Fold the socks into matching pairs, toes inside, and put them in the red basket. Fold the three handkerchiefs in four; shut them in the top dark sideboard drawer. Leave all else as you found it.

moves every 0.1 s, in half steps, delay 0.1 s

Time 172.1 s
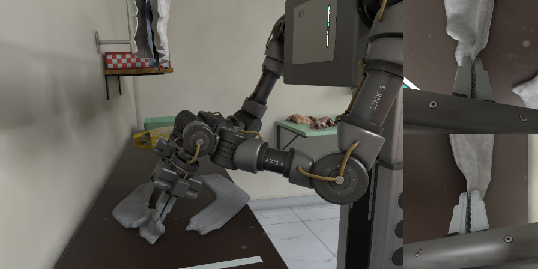C512 R459588469443582493418443493003e543554528 L471587403451587493582549529003e568557384

R500500500 L498500500
hold
hold
hold
L500498500
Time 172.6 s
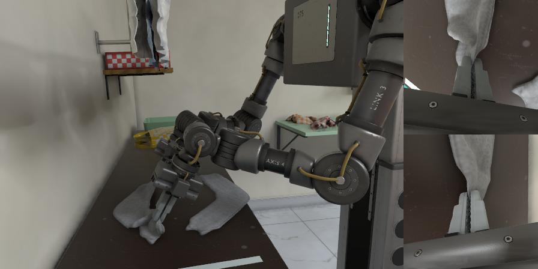C512 R459588470444582493418443493003e543554529 L471587403450587493582549529003e569557384

R500492500e502494498 L500492500e500492502
R500478498e502480498 L500478498e500478502
R500460498e502464498 L500460500e500462500
R500448500e500454500 L500448500e497454495
R500442500e500454500 L500442500e495452493
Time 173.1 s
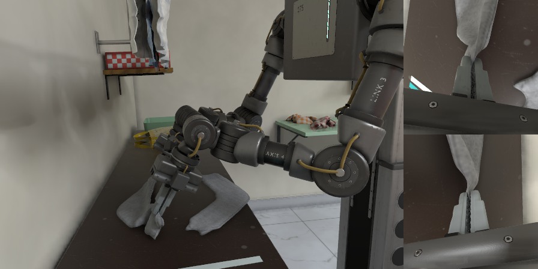C512 R459581469444582493418443492003e544548528 L471580403450587493582549529003e569551384

R500448500e500454500 L500448500e497454495
R500454502e502454500 L502454500e500454500
R500456502e502454502 L502458500e502454502
R500456500e500454502 L502456500e502456502
R500454500e500454502 L500456500e500456500
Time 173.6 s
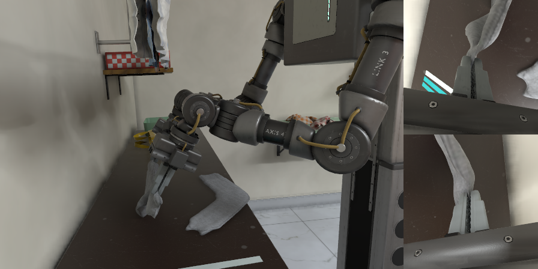C512 R459570470444582493418443492003e544539528 L471569403450587493582549529003e568541383

R500456500e502456502 L500456500e500456500
R500460500e502456502 L500460500e502456502
R500474500e501460504 L500474500e507464507
hold
hold
